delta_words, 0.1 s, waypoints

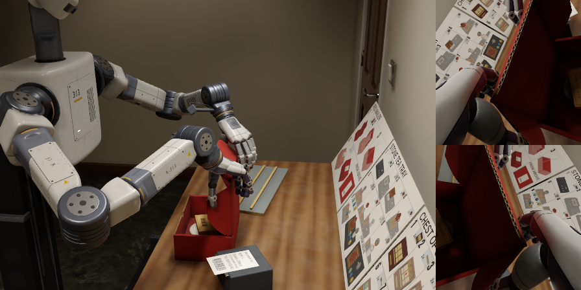R 11 590 1186, 3 100 3, 75 -4 66, 77, tips 15 1 124, 21 92 125, 4 93 125, -12 93 122, -28 94 107. L 36 588 1407, 2 100 -3, -58 4 81, 76, tips 14 -1 124, 21 -92 125, 4 -92 125, -13 -93 122, -28 -94 107. Base. Camera 786, -1 35 94, 100 2 0

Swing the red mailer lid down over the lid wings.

R left 5 down 1 away 23 cw 5 tipright 1 close 1t500500500i500500500m500500500r500500500l500500500 L left 9 down 2 near 21 tipnear 1 ccw 4 tipright 1 close 1t500500500i500501500m499500500r500500500l500500500 B500500500
